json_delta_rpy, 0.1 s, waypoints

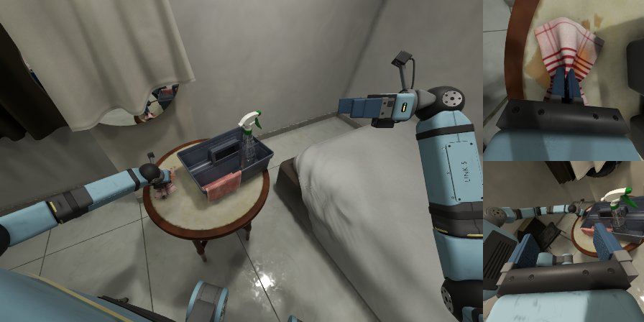R 606 -91 1075, -14 98 -13, 90 7 -42, 94. L 536 543 621, 43 25 -87, 50 -87 0, 4. Camera 144 26 1299, 66 23 -71, 32 -95 0

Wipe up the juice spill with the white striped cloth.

{"right": {"position": {"x": 0.4, "y": 0.5, "z": -0.4}}, "left": {"position": {"x": 21.8, "y": 28.8, "z": 0.0}, "rotation": {"roll": 0.1, "pitch": -0.2, "yaw": -0.1}, "grip": 0.00}}
